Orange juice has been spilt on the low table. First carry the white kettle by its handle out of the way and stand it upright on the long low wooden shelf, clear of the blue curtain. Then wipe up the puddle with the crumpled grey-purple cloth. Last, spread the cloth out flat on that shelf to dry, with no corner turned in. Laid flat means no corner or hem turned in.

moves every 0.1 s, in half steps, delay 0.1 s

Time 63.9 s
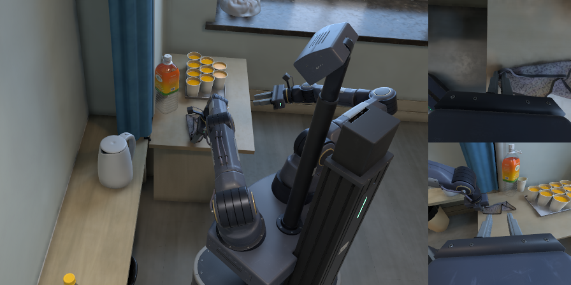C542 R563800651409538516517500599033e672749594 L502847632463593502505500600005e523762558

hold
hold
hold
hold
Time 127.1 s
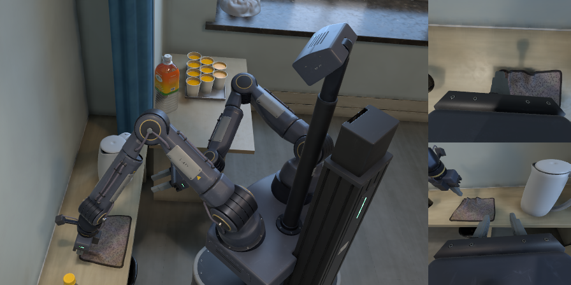C542 R467811533412547492491500600045e545752604 L414837475473596501505500600000e471720505

L495532498
L494530501
L494528496
L498518487
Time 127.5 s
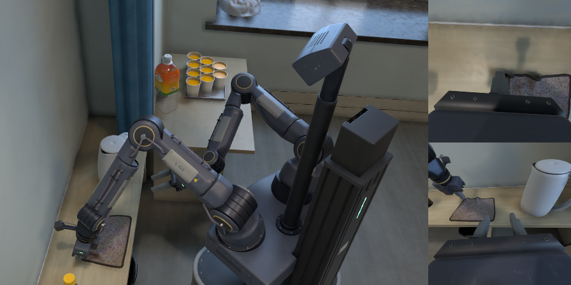C542 R467811532412547492491500600045e545752604 L412844475473596501505500600000e467725503

L501504475
L503500470
L502494472
L505470482
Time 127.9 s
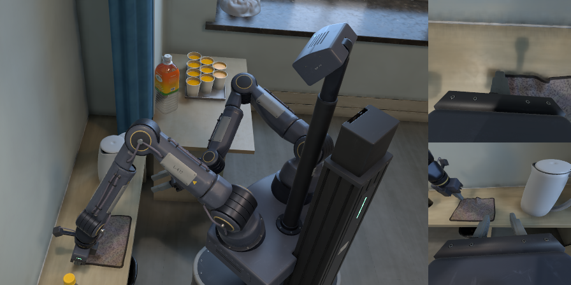C542 R467811532412547492491500600045e545752604 L412845470472596501505500600000e465726500

L511442490501502502512
L530422503502508504500
L554416505502518508528
L572418507502524513500
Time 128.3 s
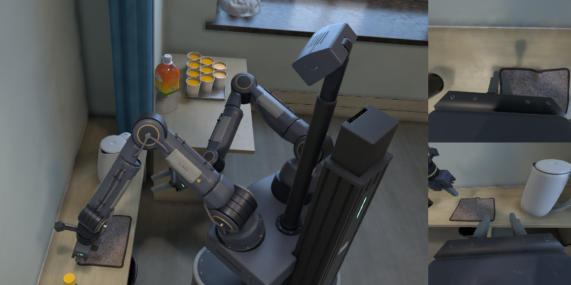C542 R467811532412547492491500600045e545752604 L416833469471596503509500600012e470718498

L582420509503528514526
L587420509503530514500
L582426509502530513500
L550458507501518506500
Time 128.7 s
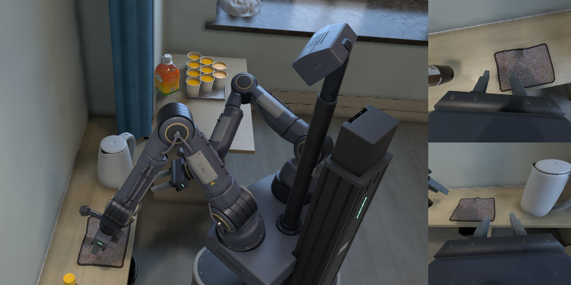C542 R467811532412547492491500600045e545752604 L432817470462592511528500596045e488697482

L519486502
L502500499
hold
L497502508502500499491
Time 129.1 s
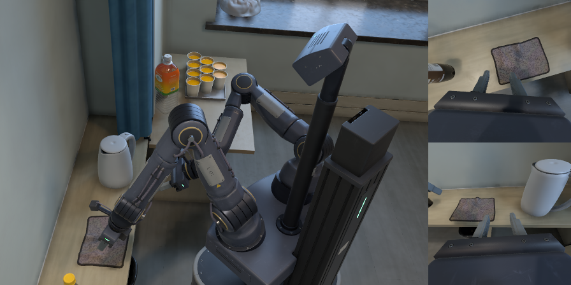C542 R467811533412548492491500600045e545752604 L436814471462591513534500594045e496692475

L481516538501498497500
L465530569498496496482
L456540586497496495500e452542602
L457540588497494495482
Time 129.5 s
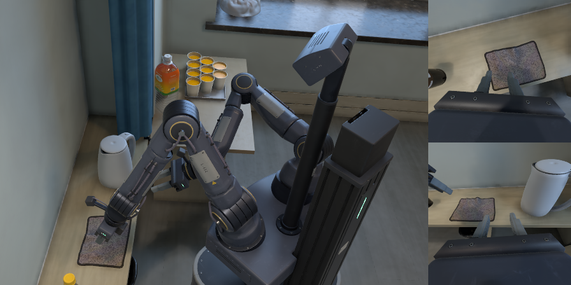C542 R467811533412548492491500600045e545752604 L432818480464592512532500595028e492695483

L457540588497494495500
L457538588498496496492
L456540586500496496500
L457540584500496496491
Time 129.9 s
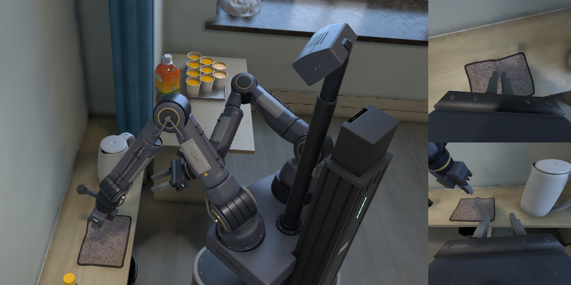C542 R467811533412548492491500600045e545752604 L422827498467594510529500596008e485706505

L459542580498496496500
L465544573498496496500
L475542548
L486544529
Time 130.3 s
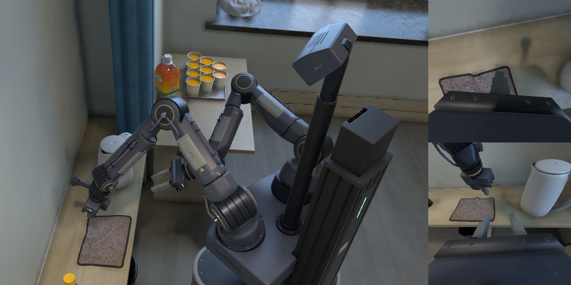C542 R467811533412547492491500600045e545752604 L414836514470595508526500597000e483720522

L492542515
L495540513
L497522513
L500506518
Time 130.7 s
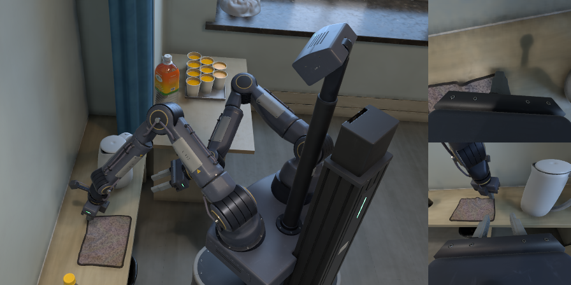C542 R467811533412547492491500600045e545752604 L412845517470595508526500597000e479728525

L502502521
L503496521
L504474512
R502498499 L504450500500500500510
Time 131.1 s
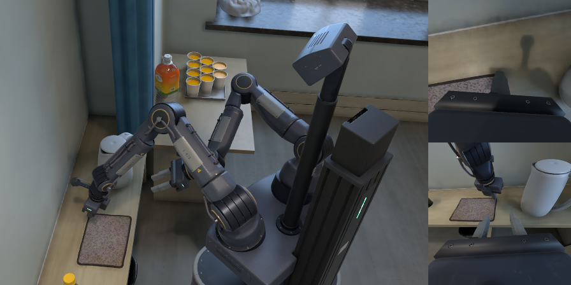C542 R467811533412547492491500600045e545752604 L413845521470595508526500597000e480729527

L514432484501500502507
L529434468501500502515
L543440452502502504500e528432462
L552444439501502506520
